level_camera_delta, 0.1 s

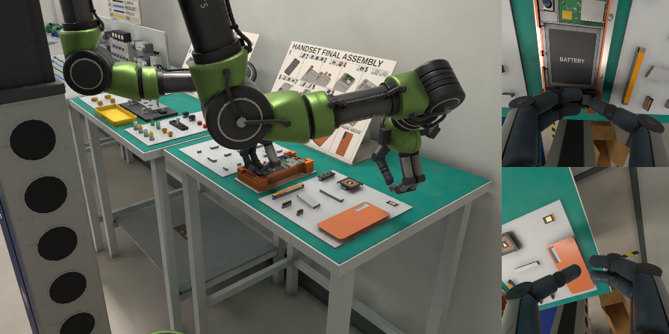R 283 434 811, 0 100 0, 37 0 -93, 10, tips 0 -14 129, 12 13 131, -12 13 131. L 17 494 1003, 2 100 -3, 60 -4 -80, 9, tips 0 13 129, 12 -13 131, -12 -13 131. Base. Camera 527, -1 43 90, 100 2 0

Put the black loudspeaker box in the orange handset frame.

R500500500500500500499t500500500i500499500m500499500 L501502500500500500491t500498499i500501500m500503499 B500500500
